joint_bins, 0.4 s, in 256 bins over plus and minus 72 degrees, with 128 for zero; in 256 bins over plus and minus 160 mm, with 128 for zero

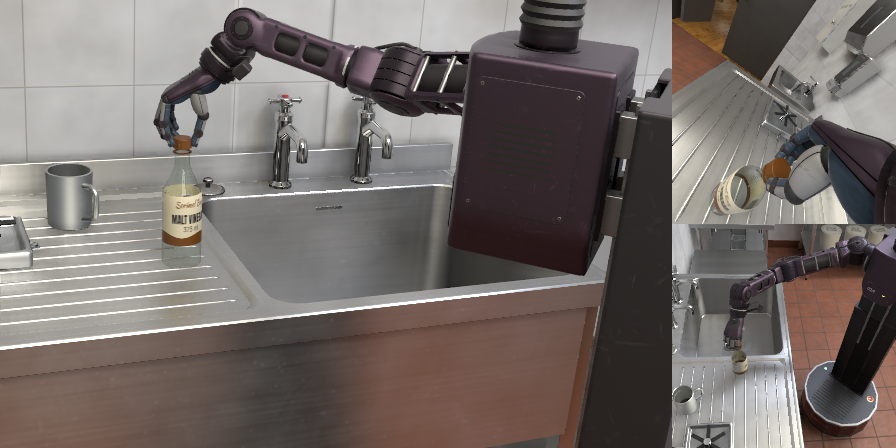R joints 70 40 -49 54 74 -68 -24, 653 -290 1108, 0 0 -100, 89 46 0, 22, tips 13 21 104, 18 55 106, 4 56 105, -10 50 102, -23 51 92. Torso joints 806. Camera -148 1096 1584, 33 -87 -35, -92 -38 8

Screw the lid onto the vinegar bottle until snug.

124 130 125 139 114 133 158 21 128 132 125 128 126 126 129 126 127 128 128 128 128 128 128 128
